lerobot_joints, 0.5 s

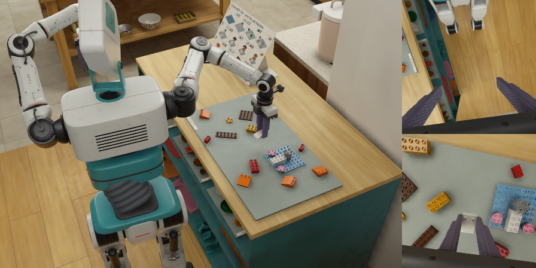R joints 97 26 102 113 90 75 -58, 116 -600 882, 0 0 -100, -99 -15 0, 30. L joints 128 6 -100 72 -53 97 -116, 440 -6 1171, 0 0 -100, 0 100 0, 128. Torso joints 370. Base. Camera -1179 69 2165, 71 -22 -67, -32 -95 -3
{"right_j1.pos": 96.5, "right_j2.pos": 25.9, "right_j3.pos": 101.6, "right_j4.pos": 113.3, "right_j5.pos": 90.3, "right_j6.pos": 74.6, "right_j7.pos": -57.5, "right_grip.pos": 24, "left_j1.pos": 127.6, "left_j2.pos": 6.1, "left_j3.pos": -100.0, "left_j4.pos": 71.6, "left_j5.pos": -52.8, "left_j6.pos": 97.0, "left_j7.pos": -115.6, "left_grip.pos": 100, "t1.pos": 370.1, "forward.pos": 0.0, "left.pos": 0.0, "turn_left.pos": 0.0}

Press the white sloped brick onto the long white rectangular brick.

{"right_j1.pos": 96.2, "right_j2.pos": 45.0, "right_j3.pos": 98.8, "right_j4.pos": 107.6, "right_j5.pos": 89.8, "right_j6.pos": 76.3, "right_j7.pos": -70.4, "right_grip.pos": 16, "left_j1.pos": 127.6, "left_j2.pos": 6.1, "left_j3.pos": -100.0, "left_j4.pos": 71.5, "left_j5.pos": -52.8, "left_j6.pos": 97.0, "left_j7.pos": -115.6, "left_grip.pos": 100, "t1.pos": 370.1, "forward.pos": 0.1, "left.pos": 0.0, "turn_left.pos": 0.0}
